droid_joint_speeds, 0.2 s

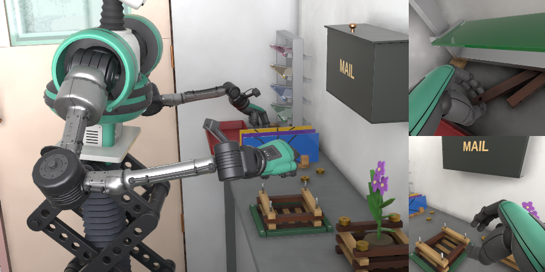R joints -6 54 18 104 118 -59 -30, 454 -297 212, 7 70 -71, 84 34 43, 32, tips 15 23 125, 24 71 126, 6 70 125, -10 40 66, -22 39 59. L joints -1 41 25 82 33 -54 35, 446 619 17, 20 -15 -97, -61 -79 0, 13, tips 16 -34 123, 24 -63 125, 6 -62 125, -11 -43 56, -22 -42 50. Torso joints 248. Base. Camera 402 -1432 641, -8 95 -29, 100 8 -4

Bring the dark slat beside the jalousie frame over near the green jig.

[0.00, 0.00, 0.00, 0.00, 0.00, 0.00, 0.00, 0.66, 0.000, 0.000, 0.000, 0.000, 0.000, 0.000, 0.000, 0.000, 0.000, 0.000, 0.000, 0.000, 0.000, 0.000, 0.000, -0.13, -0.03, 0.09, 0.13, 0.01, -0.02, 0.01, 1.00, 0.000, 0.000, 0.000, 0.000, 0.000, 0.000, 0.000, 0.000, 0.000, 0.000, 0.000, 0.000, 0.000, 0.000, 0.000, 0.000, 0.000, 0.000, 0.00]
